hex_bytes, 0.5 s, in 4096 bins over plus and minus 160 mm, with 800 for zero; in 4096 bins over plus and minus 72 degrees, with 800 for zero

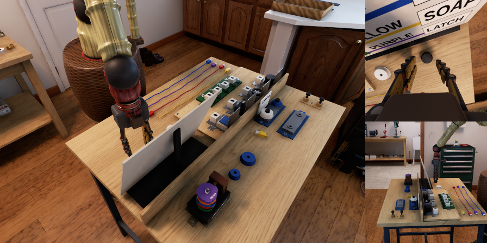R -149 555 475, 0 100 1, -84 0 -54, 54. Base. Camera 612, -1 68 73, 100 1 0

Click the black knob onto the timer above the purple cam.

86081E97D80080080097C800800800
